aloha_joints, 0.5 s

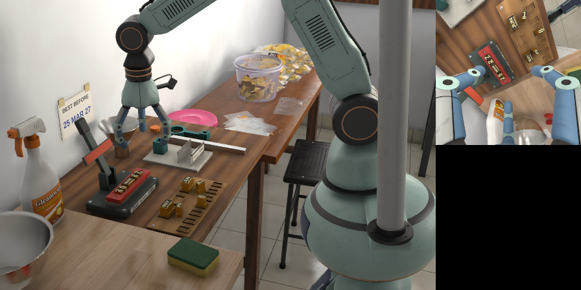R joints -3 17 100 -1 56 -104, 470 25 192, -1 0 -100, -31 95 0, 89, tips 0 -53 146, 46 26 147, -45 26 146. Torso joints 285. Base. Camera 105 1131 764, 15 -88 -46, -99 -17 0
[-0.055, 0.298, 1.748, -0.012, 0.976, -1.823, 0.63, 0.000, -0.053, 0.146, 0.046, 0.026, 0.147, -0.045, 0.026, 0.146, 0.285, 0.000, 0.000, 0.000]

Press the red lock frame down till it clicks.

done
